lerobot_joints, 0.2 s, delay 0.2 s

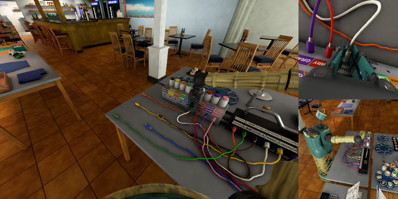R joints 139 66 30 113 -78 -71 90, 632 -452 881, -2 1 -100, 82 57 -1, 16. Torso joints 565. Base. Camera 133 -19 1425, 76 -18 -62, -22 -97 0
{"j1.pos": 138.6, "j2.pos": 66.2, "j3.pos": 30.3, "j4.pos": 113.3, "j5.pos": -77.5, "j6.pos": -71.4, "j7.pos": 90.3, "grip.pos": 14, "t1.pos": 564.7, "forward.pos": 0.0, "left.pos": 0.0, "turn_left.pos": 0.0}

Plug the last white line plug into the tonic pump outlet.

{"j1.pos": 138.4, "j2.pos": 66.1, "j3.pos": 30.1, "j4.pos": 112.4, "j5.pos": -78.1, "j6.pos": -71.3, "j7.pos": 89.4, "grip.pos": 0, "t1.pos": 564.8, "forward.pos": 0.2, "left.pos": 0.0, "turn_left.pos": 0.0}
